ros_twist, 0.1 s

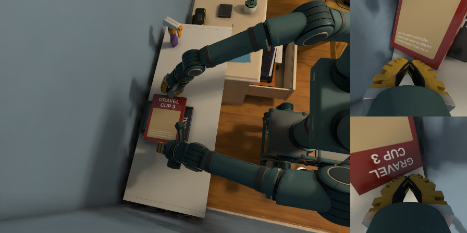R 766 92 54, 53 17 -83, 84 -13 52, 0. L 734 318 55, 66 -17 -73, -75 -13 -65, 0. Camera 561 445 848, 18 -29 -94, -97 -19 -13

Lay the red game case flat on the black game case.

right_twist: {linear: {x: 0.007, y: -0.002, z: -0.001}, angular: {x: 0.00, y: 0.00, z: 0.00}}
right_gripper: {position: 0.000}
left_twist: {linear: {x: 0.000, y: 0.000, z: 0.000}, angular: {x: 0.00, y: 0.00, z: 0.00}}
left_gripper: {position: 0.001}
